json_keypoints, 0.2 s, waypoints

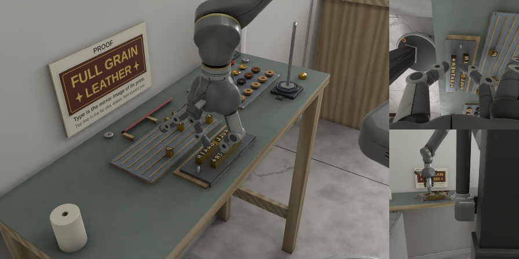R 377 393 88, 3 1 -100, 97 26 3, 21, tips 0 -23 176, 30 123 159, 0 21 178, -30 125 157. Base. Camera -161 887 631, 64 -52 -57, -65 -76 -3
{"arm": {"points": [374.0, 391.9, 207.7, 357.5, 387.7, 87.1, 396.9, 398.1, 88.3], "thumb": [0.0, -23.3, 176.0], "index": [30.3, 122.9, 158.7], "middle": [0.0, 20.8, 178.2], "ring": [-30.3, 125.0, 156.7]}, "base": [0.0, 0.0, 0.000]}

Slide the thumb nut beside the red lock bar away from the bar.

{"arm": {"points": [379.8, 383.5, 207.4, 363.1, 379.6, 86.9, 402.9, 389.1, 88.1], "thumb": [0.0, -23.5, 175.9], "index": [30.3, 125.1, 156.5], "middle": [0.0, 20.6, 178.5], "ring": [-30.3, 125.4, 156.4]}, "base": [1.9, 0.0, 0.031]}
